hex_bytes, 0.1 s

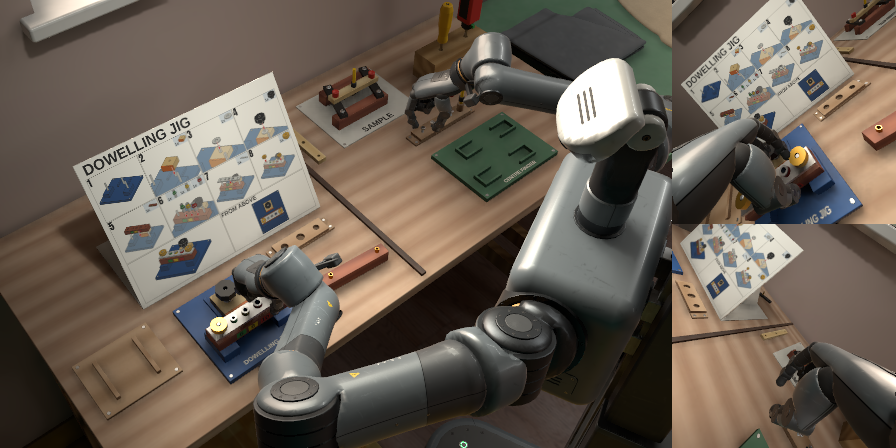R 198 1102 1216, 0 100 0, -91 0 41, 14, tips 17 25 123, 25 67 125, 6 44 75, -13 40 67. L -116 1137 792, 0 100 0, 64 0 -77, 20, tips 17 -21 123, 26 -71 124, 6 -43 75, -13 -40 67. Base. Camera 1226, 1 76 65, 100 -1 0

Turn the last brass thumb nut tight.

800800800800800800DBC80080080080080080080080080080080080085B815813800800800C90800800800800800800800800800800800800800800800
